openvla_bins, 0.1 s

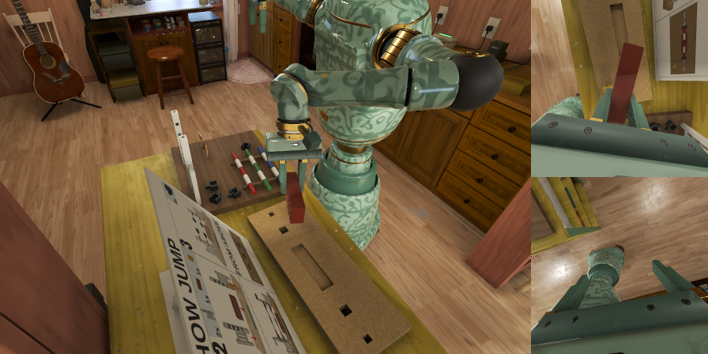R -29 -543 1047, 1 76 65, -32 -62 72, 110. L 58 22 646, 2 90 43, -100 6 -8, 27. Base. Camera 559, -1 -76 -65

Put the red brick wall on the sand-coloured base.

128 128 128 128 128 128 255 132 141 117 129 114 116 1 128 128 128
